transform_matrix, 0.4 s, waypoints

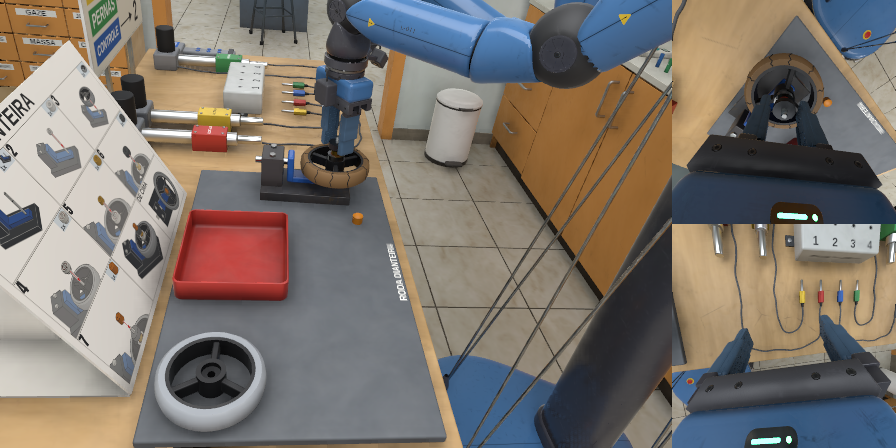R 474 -430 162, 40 -22 -89, 10 -96 28, 94. L 499 -162 116, 0 0 -100, -52 85 0, 38. Camera 617 651 532, -13 -80 -59, -99 9 10
right matrix: 0.912 0.099 0.398 0.474 0.198 -0.956 -0.217 -0.430 0.359 0.276 -0.891 0.162; gripper: 0.094
left matrix: -0.851 -0.525 -0.002 0.499 -0.525 0.851 0.001 -0.162 0.001 0.002 -1.000 0.116; gripper: 0.038

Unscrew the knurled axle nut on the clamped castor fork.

right matrix: 0.912 0.099 0.398 0.474 0.198 -0.956 -0.216 -0.430 0.359 0.276 -0.891 0.163
left matrix: -0.919 0.395 -0.001 0.499 0.395 0.919 0.002 -0.161 0.001 0.002 -1.000 0.115
